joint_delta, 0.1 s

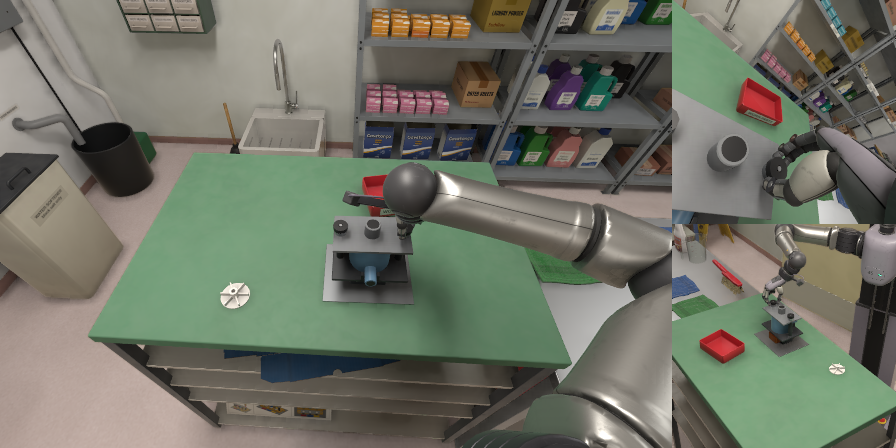R joints 103 78 79 124 -124 -93 95, 452 -305 155, -1 0 -100, 64 -77 -1, 20, tips 12 22 104, 20 55 105, 5 55 105, -9 34 49. Torso joints 826. Base. Head -22 48. Camera 124 -32 617, 62 -25 -74, -38 -93 0

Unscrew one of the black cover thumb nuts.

R517609492520539723145485t501514496i499490497m500495498r500500499 B500500500
